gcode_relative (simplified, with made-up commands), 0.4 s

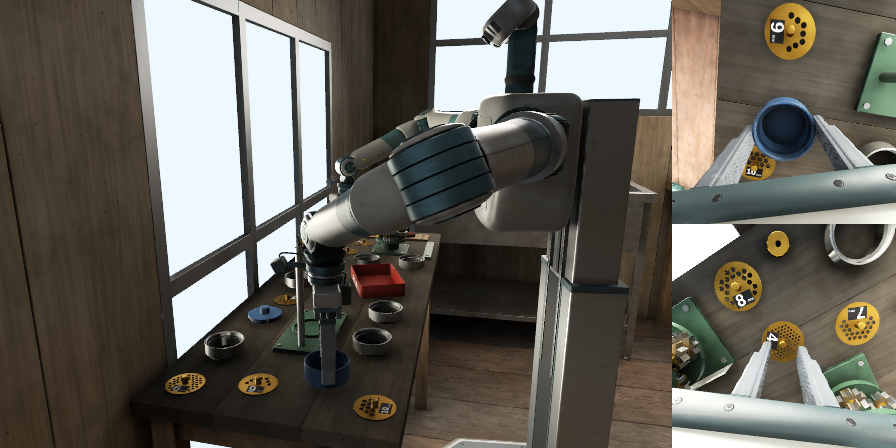R 501 -555 860, 0 0 -100, -71 -71 1, 38. L 449 363 854, 0 0 -100, 19 -98 0, 85. Base. Camera 324 1200 1323, 12 -97 -23, -99 -12 -1

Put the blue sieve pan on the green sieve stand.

T1 G91 G1 X0.1 Y-0.3 Z-0.3
T2 G91 G1 X-8.4 Y-94.1 Z15.7 A0.0 B0.1 C6.6 S75.2
